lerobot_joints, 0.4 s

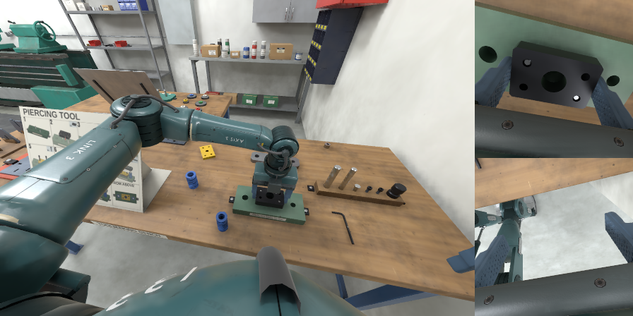R joints 50 111 -44 135 -75 87 -151, 256 -395 168, 0 0 -100, 0 -100 0, 110. L joints 91 9 -101 91 -89 79 -97, 417 -33 54, 0 0 -100, 0 -100 0, 86. Torso joints 420. Base. Head 10 42. Camera 112 15 475, 73 13 -66, 18 -98 0
{"right_j1.pos": 50.1, "right_j2.pos": 110.8, "right_j3.pos": -43.5, "right_j4.pos": 134.8, "right_j5.pos": -74.7, "right_j6.pos": 86.6, "right_j7.pos": -150.9, "right_grip.pos": 100, "left_j1.pos": 91.4, "left_j2.pos": 8.6, "left_j3.pos": -101.1, "left_j4.pos": 91.5, "left_j5.pos": -88.8, "left_j6.pos": 79.3, "left_j7.pos": -97.4, "left_grip.pos": 78, "t1.pos": 420.1, "forward.pos": 0.0, "left.pos": 0.0, "turn_left.pos": 0.0, "pan.pos": 10.3, "tilt.pos": 41.7}

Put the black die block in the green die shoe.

{"right_j1.pos": 50.1, "right_j2.pos": 110.9, "right_j3.pos": -43.6, "right_j4.pos": 134.9, "right_j5.pos": -74.7, "right_j6.pos": 86.6, "right_j7.pos": -150.9, "right_grip.pos": 100, "left_j1.pos": 90.5, "left_j2.pos": 8.4, "left_j3.pos": -101.8, "left_j4.pos": 91.1, "left_j5.pos": -89.8, "left_j6.pos": 78.5, "left_j7.pos": -97.4, "left_grip.pos": 68, "t1.pos": 420.3, "forward.pos": -0.2, "left.pos": -0.2, "turn_left.pos": 0.0, "pan.pos": 10.3, "tilt.pos": 41.7}
